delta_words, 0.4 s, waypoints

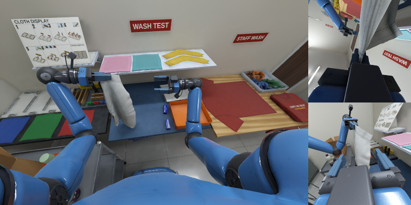R 12 398 444, -100 0 -1, -1 -1 100, 92. L -232 330 427, 89 28 35, -40 12 91, 9. Base. Head -6 52. Camera 1659, 0 79 62, 100 0 0

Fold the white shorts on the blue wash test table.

R right 0 L up 1 tipaway 0 close 4 B500500500 E500500
